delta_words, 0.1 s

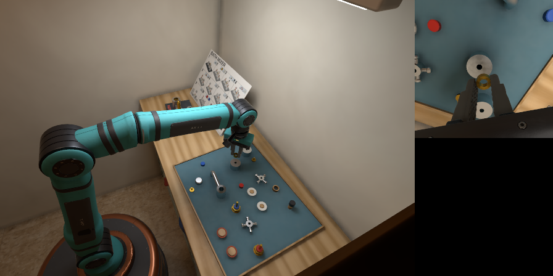R 127 732 605, 0 100 0, -90 0 44, 20. Camera 825, 0 73 69, 100 0 0

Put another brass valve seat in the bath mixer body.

R left 50 up 2 away 50 cw 9 close 10
